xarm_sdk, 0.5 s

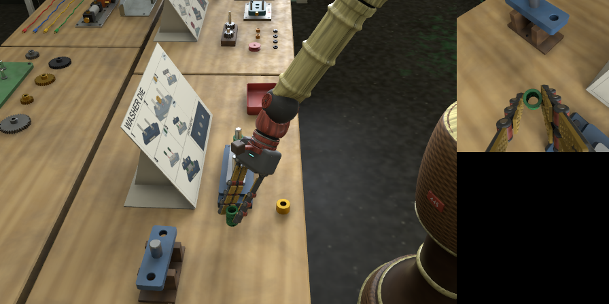R 733 -85 64, 50 22 -84, 39 -92 -1, 29. Camera 955 633 874, -22 -74 -64, -95 31 -3
arm.set_servo_cartesian([732.8, -84.5, 64.4, -179.5, -33.0, 22.9])
arm.set_gripper_position(184)

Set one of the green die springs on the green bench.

arm.set_servo_cartesian([731.9, -85.6, 60.1, -179.8, -33.1, 23.1])
arm.set_gripper_position(118)
